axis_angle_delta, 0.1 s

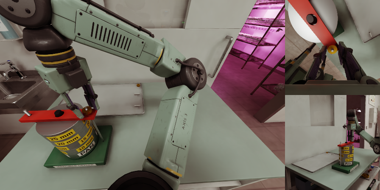R 465 161 254, 0 -1 -100, 83 -56 0, 36. Base. Head -3 40. Camera 241 -4 488, 76 -4 -64, -5 -100 0

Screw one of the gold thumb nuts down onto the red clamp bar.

position: 0.0 0.0 0.0; rotation: 0.00 0.02 1.00 18.3
head: -0.1 0.0
